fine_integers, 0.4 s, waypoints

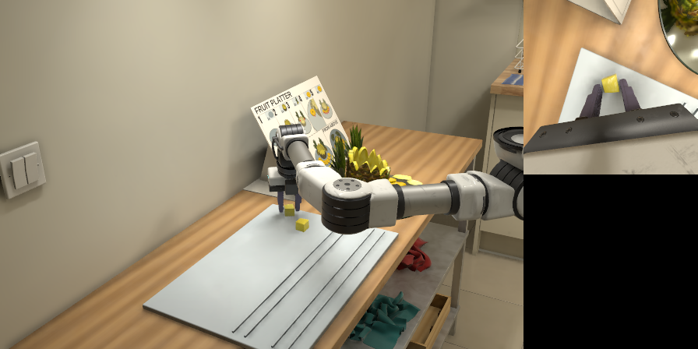R 806 -61 40, 16 -21 -96, -81 -59 -1, 33. Base. Camera 128 1129 718, 50 -78 -39, -85 -52 -4
80640,-6089,3983,26775,-13631,3648,3317,0,0,0

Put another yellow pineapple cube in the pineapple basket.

80551,-6075,3568,26786,-13620,3660,3017,-13,9,-1
